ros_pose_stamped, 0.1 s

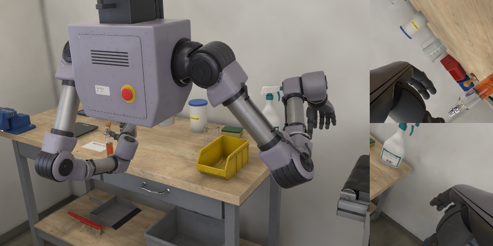R 487 -386 210, 0 0 -100, 100 0 0, 96, tips 15 -12 123, 26 105 124, 5 106 125, -16 106 122, -40 102 103. L 316 376 146, 20 98 2, -98 20 1, 42, tips 15 -18 124, 23 -76 126, 5 -75 126, -13 -76 122, -34 -76 109. Base. Camera -822 -680 718, 80 50 -34, 52 -85 -4
right_pose: {position: {x: 0.4865, y: -0.3863, z: 0.2103}, orientation: {x: 0.707, y: 0.707, z: 0.000, w: 0.000}}
right_gripper: {position: 0.0960}
right_thumb: {thumb_x: 0.0150, thumb_y: -0.0120, thumb_z: 0.1231}
right_index: {index_x: 0.0259, index_y: 0.1054, index_z: 0.1244}
right_middle: {middle_x: 0.0050, middle_y: 0.1063, middle_z: 0.1253}
right_ring: {ring_x: -0.0161, ring_y: 0.1062, ring_z: 0.1217}
right_little: {little_x: -0.0397, little_y: 0.1020, little_z: 0.1032}
left_pose: {position: {x: 0.3165, y: 0.3759, z: 0.1462}, orientation: {x: -0.440, y: 0.545, z: 0.456, w: 0.550}}
left_gripper: {position: 0.0423}
left_thumb: {thumb_x: 0.0150, thumb_y: -0.0183, thumb_z: 0.1244}
left_index: {index_x: 0.0231, index_y: -0.0757, index_z: 0.1255}
left_middle: {middle_x: 0.0050, middle_y: -0.0754, middle_z: 0.1257}
left_ring: {ring_x: -0.0133, ring_y: -0.0757, ring_z: 0.1220}
left_little: {little_x: -0.0342, little_y: -0.0763, little_z: 0.1093}
base: {forward: 0.0000, left: 0.0000, turn_left: 0.000}

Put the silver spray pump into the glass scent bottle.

right_pose: {position: {x: 0.4863, y: -0.3861, z: 0.2105}, orientation: {x: 0.707, y: 0.707, z: 0.000, w: 0.000}}
left_pose: {position: {x: 0.3124, y: 0.3569, z: 0.1553}, orientation: {x: -0.437, y: 0.544, z: 0.459, w: 0.550}}
left_gripper: {position: 0.0428}
left_thumb: {thumb_x: 0.0151, thumb_y: -0.0181, thumb_z: 0.1245}
left_index: {index_x: 0.0229, index_y: -0.0756, index_z: 0.1255}
left_middle: {middle_x: 0.0050, middle_y: -0.0755, middle_z: 0.1257}
left_ring: {ring_x: -0.0134, ring_y: -0.0758, ring_z: 0.1219}
left_little: {little_x: -0.0343, little_y: -0.0764, little_z: 0.1093}
base: {forward: 0.0002, left: 0.0001, turn_left: 0.000}
